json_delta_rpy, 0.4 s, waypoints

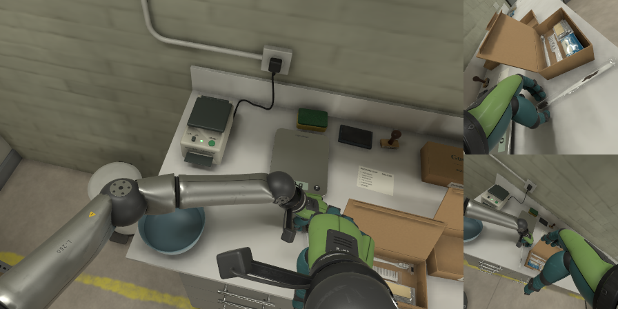R 505 0 405, 0 0 -100, 89 46 0, 96, tips 15 -12 123, 21 106 124, 4 106 125, -13 107 122, -28 104 102. L 718 72 15, 0 -1 -100, -72 69 -1, 29, tips 15 -25 124, 23 -69 125, 7 -69 125, -10 -40 66, -21 -39 59. Camera 323 -18 880, 39 39 -84, 74 -68 3

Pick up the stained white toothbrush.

{"right": {"position": {"x": 0.0, "y": 0.0, "z": -0.1}}, "left": {"position": {"x": 0.1, "y": -0.1, "z": 0.1}, "grip": 0.19, "thumb": {"thumb_x": 0.0, "thumb_y": -4.1, "thumb_z": 0.0}, "index": {"index_x": 0.0, "index_y": 4.3, "index_z": 0.0}, "middle": {"middle_x": 0.0, "middle_y": 4.7, "middle_z": 0.0}, "ring": {"ring_x": -1.0, "ring_y": 0.0, "ring_z": -0.1}, "little": {"little_x": 0.0, "little_y": 0.0, "little_z": 1.0}}}
